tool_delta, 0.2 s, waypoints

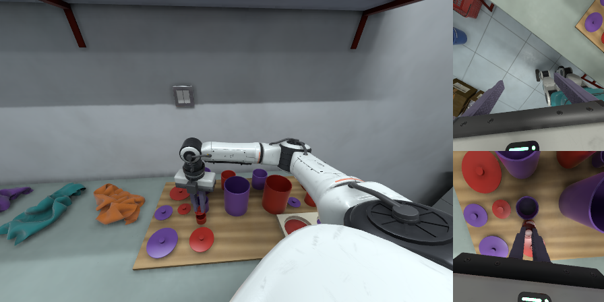R -104 487 387, 0 100 0, 99 0 -16, 16. L -394 168 -134, 0 100 0, 68 0 74, 128. Base. Head -47 31. Camera 579, 0 51 86, 100 0 0

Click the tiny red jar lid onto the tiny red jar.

R500500511500500500484 L500500500 B500500500
